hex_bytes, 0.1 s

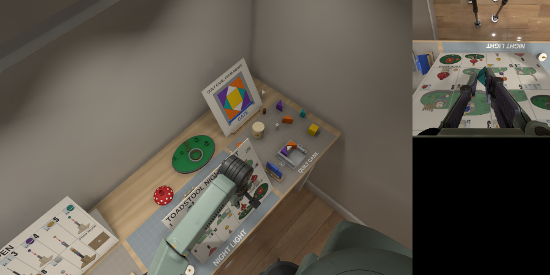R 6 900 277, 0 100 0, -72 0 -69, 16. Base. Camera 1119, -10 86 51, 99 11 0

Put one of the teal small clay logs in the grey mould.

800800800800800800EE37C07137F9
